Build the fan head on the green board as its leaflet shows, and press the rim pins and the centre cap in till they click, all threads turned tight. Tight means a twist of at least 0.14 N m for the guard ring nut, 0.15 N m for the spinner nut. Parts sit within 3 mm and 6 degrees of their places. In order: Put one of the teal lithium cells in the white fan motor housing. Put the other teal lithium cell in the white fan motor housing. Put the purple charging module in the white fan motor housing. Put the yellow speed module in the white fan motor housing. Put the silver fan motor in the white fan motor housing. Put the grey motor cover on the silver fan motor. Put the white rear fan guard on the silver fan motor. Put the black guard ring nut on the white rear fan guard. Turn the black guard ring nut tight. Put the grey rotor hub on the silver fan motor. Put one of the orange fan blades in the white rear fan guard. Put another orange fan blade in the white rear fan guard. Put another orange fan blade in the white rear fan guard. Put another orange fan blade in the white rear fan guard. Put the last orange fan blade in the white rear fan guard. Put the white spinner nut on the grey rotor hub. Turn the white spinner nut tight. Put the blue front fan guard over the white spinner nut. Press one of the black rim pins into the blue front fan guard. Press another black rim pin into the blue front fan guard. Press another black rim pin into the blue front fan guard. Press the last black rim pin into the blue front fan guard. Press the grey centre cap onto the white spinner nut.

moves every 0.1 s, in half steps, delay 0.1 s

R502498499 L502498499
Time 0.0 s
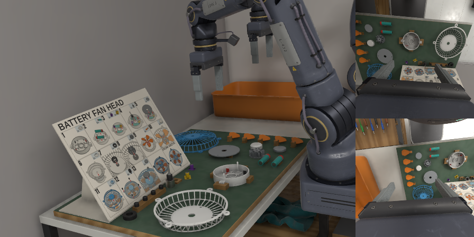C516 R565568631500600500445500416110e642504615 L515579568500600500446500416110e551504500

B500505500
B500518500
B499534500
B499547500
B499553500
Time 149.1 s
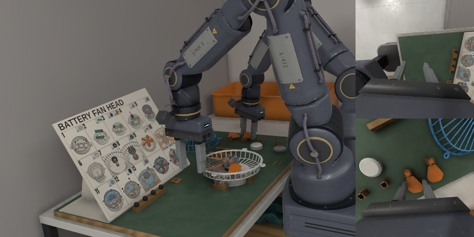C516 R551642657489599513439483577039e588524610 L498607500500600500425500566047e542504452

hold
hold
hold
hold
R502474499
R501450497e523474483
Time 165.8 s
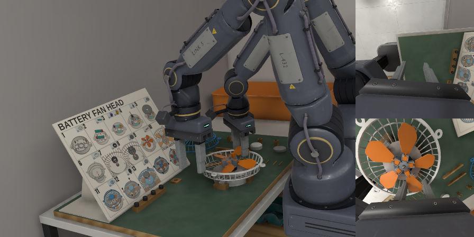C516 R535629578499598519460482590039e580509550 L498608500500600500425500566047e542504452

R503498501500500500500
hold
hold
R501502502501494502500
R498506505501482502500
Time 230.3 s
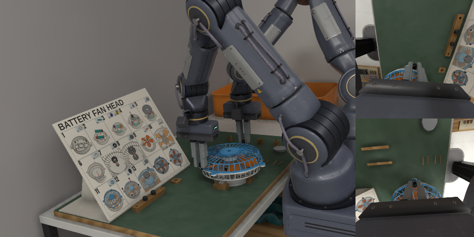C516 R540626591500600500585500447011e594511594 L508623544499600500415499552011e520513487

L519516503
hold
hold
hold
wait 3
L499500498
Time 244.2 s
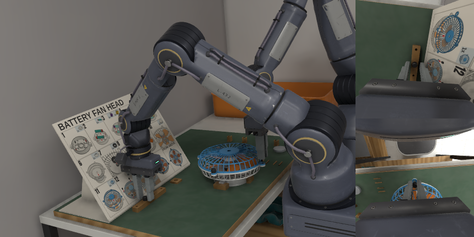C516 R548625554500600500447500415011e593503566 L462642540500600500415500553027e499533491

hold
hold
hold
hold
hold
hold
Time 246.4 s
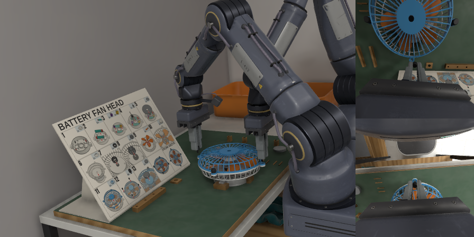C516 R548625554500600500447500415011e593503566 L503625582500600499445500416011e529523522

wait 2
L502498499
hold
R502500499 L500502500501500502500
R502504499 L500504500
R502506499 L501506497
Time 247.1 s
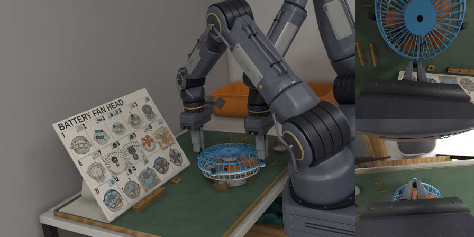C516 R548626554500600500447500415011e592503566 L503626583500600500447500415011e529524523

R502506499 L501506497
R502506499 L501506497
R502504499
L502502499
hold
hold
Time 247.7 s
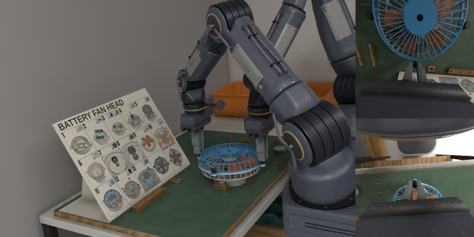C516 R548627554500600500447500415011e591504565 L503627582500600500447500415011e529524523

R502506499 L501504497
R502510499 L501508497
R502510499 L499512498
R502512499 L502514499
R502514499 L502516499
R502516499 L502518499
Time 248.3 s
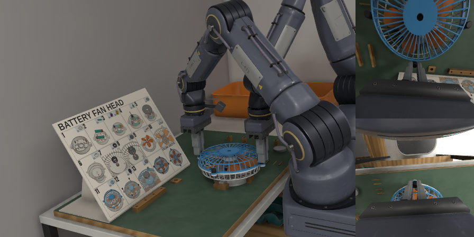C516 R548629554500600500447500415011e589504565 L503628582500600500447500415011e529525524

R502518499 L501520497
R502516499 L501522497
R502518499 L501524497
R502520499 L501524497
hold
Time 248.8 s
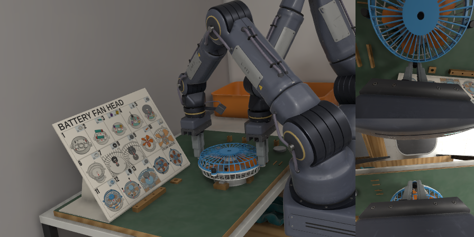C516 R548630554500600500447500415012e588505564 L503630583500600501447500415011e529525524

hold
R502516499 L501516497
R502510499 L501510497
R502504499 L501504497
R502500499501500497512 L501498497499500498512
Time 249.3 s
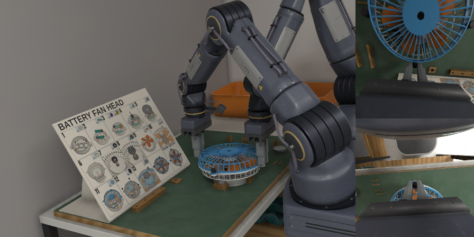C516 R548630554500600500447500415012e588505565 L503630583500600500447500415012e529525524

hold
R502500499500500500500 L501498497500500500500
hold
hold
L502498499
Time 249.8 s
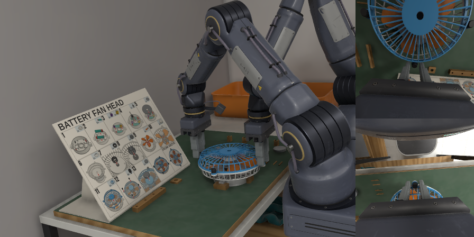C516 R548630554500600500447500415024e588505564 L503630582500600500447500415024e529525524

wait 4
L501500497
hold
hold
hold
R503470501 L501470497
R506442508500500500532 L501442487
R518442540 L499434454
R532462576 L498446418
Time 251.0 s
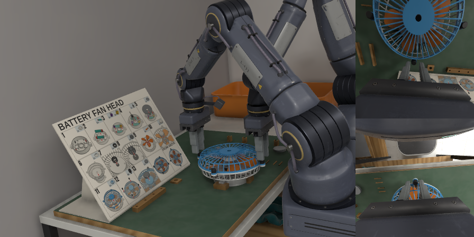C516 R549622556500600500447500415024e598502569 L503622580500600500447500415024e530520518

R540492600 L493462391
R545516611 L494474378
R547528615 L494482373
R548530617 L493482372
R545530616 L494482373
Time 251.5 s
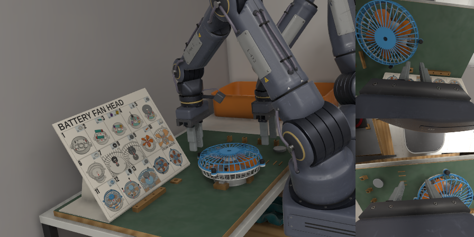C516 R560623584500600499447499415056e608503582 L501614550500600501447500415024e532507493

R546530618 L493482372
R548528617 L494484369
R543528606 L494484373
R530532577 L493482376
R515534539 L493484387
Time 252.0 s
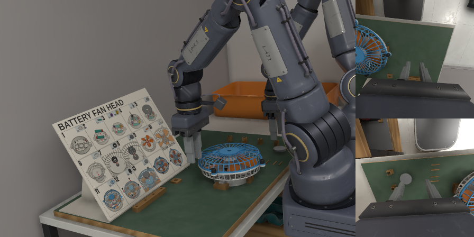C516 R572631613500600499447500415056e607507593 L499610517500600501447501415024e539503466

R507522515 L496488408
R502508504 L497492435
L500494470
hold
hold
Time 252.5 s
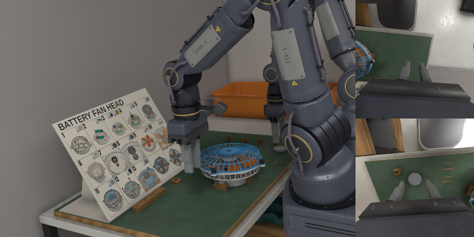C516 R573635616500600500447500415056e604508595 L498607500500600500447501415024e544503456

hold
R502522499
R500544500
R500546500
R500532500
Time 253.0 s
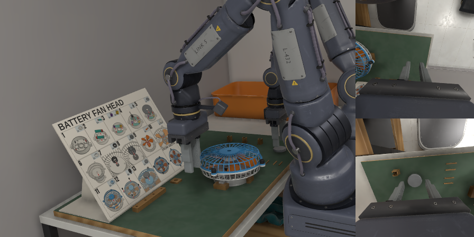C516 R573641616501600500447500415056e598512598 L498607500500600500447500415024e544503456

R502516499
hold
hold
R502498499501500502460
R502498499501500502460
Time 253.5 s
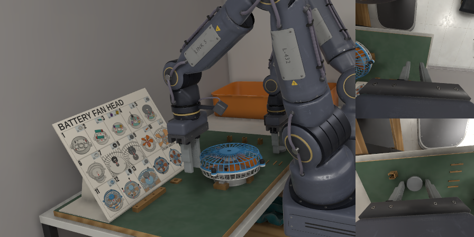C516 R573644617500600500447500415056e596513600 L498607500500600500447500415024e544503456

R502500499500500500460
R502500499
R502498499500500500460
R502498499500500500490
R502500499500500500490
R502500499500500500490
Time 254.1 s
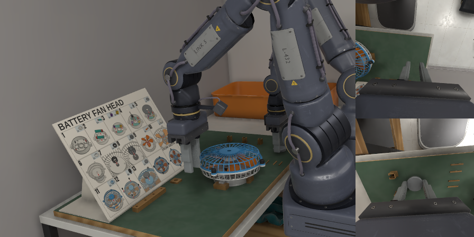C516 R573645617500600500447500415041e596513600 L498607500500600500447500415024e544503456

hold
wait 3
R498470496
R491442489
R470428467
R450432446
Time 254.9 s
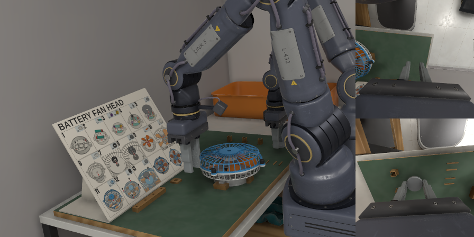C516 R571637615500600500447500415041e603508593 L498607500500600500447500415024e544503456

R431442428
R422454419e481486454
R420460413500502500500
R420462413
R420462413
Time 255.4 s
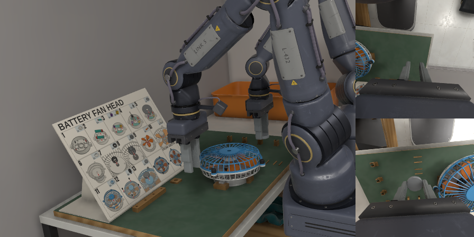C516 R551623595500600501446501416041e599504581 L498607500500600500447500415024e544503456

R420462415
R420462415
R425466420
R438486434
R457512453
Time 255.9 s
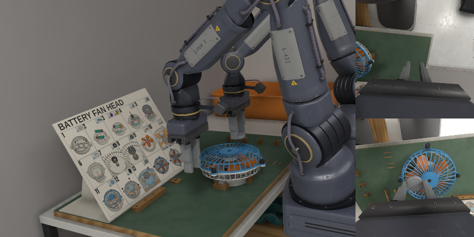C516 R530614573500600501446501416041e589505571 L498607500500600500447500415024e544503456

R479530477
R492534492
R502522499
hold
hold
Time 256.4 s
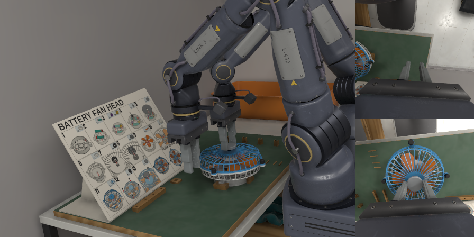C516 R526620568500600500446500416041e583508569 L498607500500600500447500415024e544503456

hold
hold
R500500500
R500502500
R503506501
R503508501
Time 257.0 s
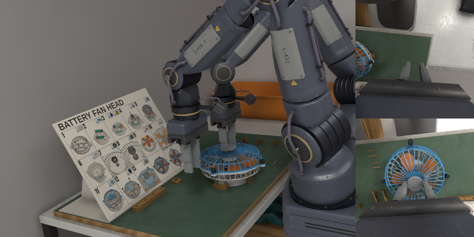C516 R526621568500600500446500416041e582508569 L498607500500600500447500415024e544503456

R503506501
hold
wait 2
R502502499
R502506499
R502508499
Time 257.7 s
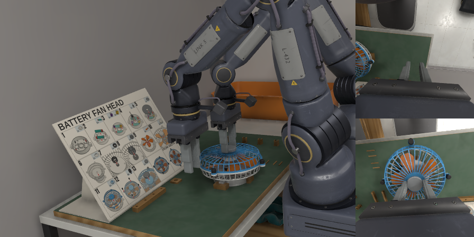C516 R526622568500600500446500416041e581508569 L498607500500600500447500415024e544503456

R503510501
R503514501
R503518501
R502520499
R502524499
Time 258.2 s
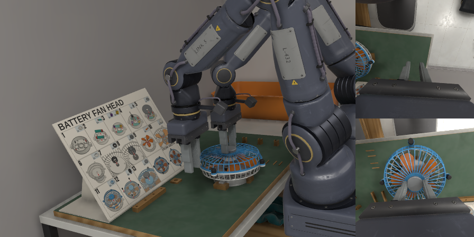C516 R526622568500600500446500416041e581508569 L498607500500600500447500415024e544503457

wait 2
R502518499
R502512499
R502504499 L500498500
R502500499500500500511
R502498499
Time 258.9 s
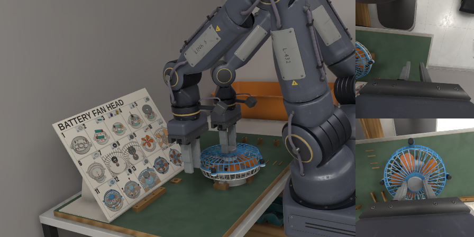C516 R526622568500600500446500416041e581508569 L498607500500600500447500415024e544503456

hold
hold
hold
hold
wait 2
R505472502
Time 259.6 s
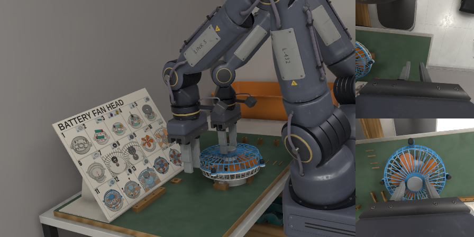C516 R526622568500600500446500416052e581508569 L498607500500600500447500415024e544503456

R516442506
R543426518500500500500
R573426531
R590436541
R593448542
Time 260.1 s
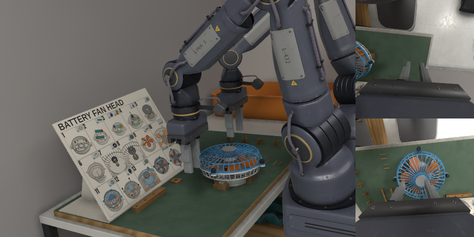C516 R536607573500600500446500416052e603502574 L498607500500600500447500415024e544503456

R578462533
R554476522
R526488510
hold
hold
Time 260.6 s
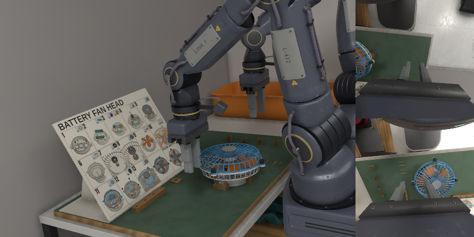C516 R550600579500600500446500416052e618501578 L498607500500600500447500415024e544503456

R502500499
hold
hold
hold
hold
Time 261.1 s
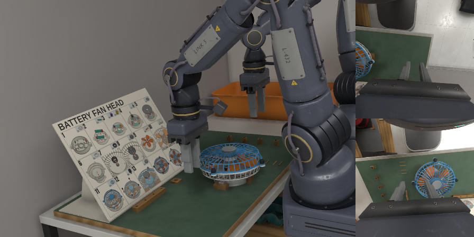C516 R550600579500600500446500416052e617501578 L498607500500600500447500415024e544503456

hold
hold
hold
hold
hold
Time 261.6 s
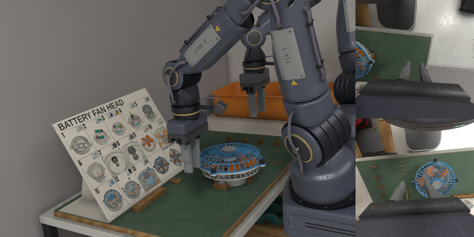C516 R550600579500600500446500416052e617501578 L498607500500600500447500415024e544503456

done
